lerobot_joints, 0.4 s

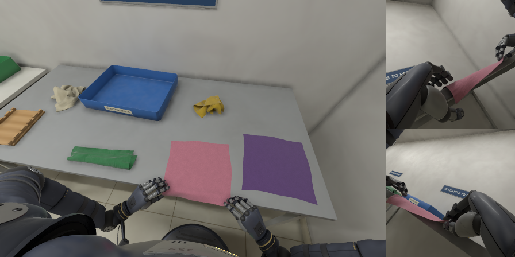R joints 32 47 -122 95 -118 -79 147, 278 -93 8, 59 71 -38, 24 30 92, 0, tips 15 40 125, 22 51 126, 4 50 127, -13 47 122, -28 48 109. L joints 31 51 -122 85 -121 -86 159, 285 165 -18, 60 -71 -38, -24 29 -93, 64, tips 15 -7 125, 21 -86 126, 4 -86 126, -13 -87 122, -28 -89 109. Torso joints 788. Base. Head 10 52. Camera 124 13 642, 60 11 -79, 17 -98 0
{"right_j1.pos": 32.0, "right_j2.pos": 47.5, "right_j3.pos": -121.6, "right_j4.pos": 95.4, "right_j5.pos": -117.6, "right_j6.pos": -78.5, "right_j7.pos": 147.4, "right_grip.pos": 0, "right_thumb_x.pos": 14.8, "right_thumb_y.pos": 39.8, "right_thumb_z.pos": 125.1, "right_index_x.pos": 21.7, "right_index_y.pos": 51.3, "right_index_z.pos": 125.7, "right_middle_x.pos": 4.3, "right_middle_y.pos": 50.4, "right_middle_z.pos": 126.7, "right_ring_x.pos": -12.5, "right_ring_y.pos": 47.4, "right_ring_z.pos": 122.0, "right_little_x.pos": -28.0, "right_little_y.pos": 48.5, "right_little_z.pos": 109.4, "left_j1.pos": 30.6, "left_j2.pos": 50.9, "left_j3.pos": -121.5, "left_j4.pos": 84.8, "left_j5.pos": -121.3, "left_j6.pos": -86.1, "left_j7.pos": 158.5, "left_grip.pos": 67, "left_thumb_x.pos": 15.2, "left_thumb_y.pos": -7.5, "left_thumb_z.pos": 124.6, "left_index_x.pos": 21.0, "left_index_y.pos": -86.3, "left_index_z.pos": 125.8, "left_middle_x.pos": 3.5, "left_middle_y.pos": -86.5, "left_middle_z.pos": 125.6, "left_ring_x.pos": -12.5, "left_ring_y.pos": -87.0, "left_ring_z.pos": 122.0, "left_little_x.pos": -27.9, "left_little_y.pos": -88.7, "left_little_z.pos": 109.4, "t1.pos": 787.8, "forward.pos": 0.0, "left.pos": 0.0, "turn_left.pos": 0.0, "pan.pos": 10.0, "tilt.pos": 52.1}

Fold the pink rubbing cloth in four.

{"right_j1.pos": 32.0, "right_j2.pos": 47.5, "right_j3.pos": -121.6, "right_j4.pos": 95.4, "right_j5.pos": -117.6, "right_j6.pos": -78.5, "right_j7.pos": 147.5, "right_grip.pos": 0, "right_thumb_x.pos": 16.6, "right_thumb_y.pos": 60.6, "right_thumb_z.pos": 116.6, "right_index_x.pos": 20.2, "right_index_y.pos": 40.4, "right_index_z.pos": 121.2, "right_middle_x.pos": 4.8, "right_middle_y.pos": 42.3, "right_middle_z.pos": 122.7, "right_ring_x.pos": -12.5, "right_ring_y.pos": 47.3, "right_ring_z.pos": 122.0, "right_little_x.pos": -28.0, "right_little_y.pos": 48.5, "right_little_z.pos": 109.4, "left_j1.pos": 31.8, "left_j2.pos": 49.9, "left_j3.pos": -120.7, "left_j4.pos": 85.4, "left_j5.pos": -120.3, "left_j6.pos": -84.1, "left_j7.pos": 158.6, "left_grip.pos": 64, "left_thumb_x.pos": 15.2, "left_thumb_y.pos": -9.5, "left_thumb_z.pos": 124.7, "left_index_x.pos": 21.0, "left_index_y.pos": -84.4, "left_index_z.pos": 125.8, "left_middle_x.pos": 3.5, "left_middle_y.pos": -84.5, "left_middle_z.pos": 125.6, "left_ring_x.pos": -12.5, "left_ring_y.pos": -85.1, "left_ring_z.pos": 122.0, "left_little_x.pos": -27.9, "left_little_y.pos": -86.7, "left_little_z.pos": 109.4, "t1.pos": 787.8, "forward.pos": 0.0, "left.pos": 0.0, "turn_left.pos": 0.0, "pan.pos": 10.1, "tilt.pos": 52.1}
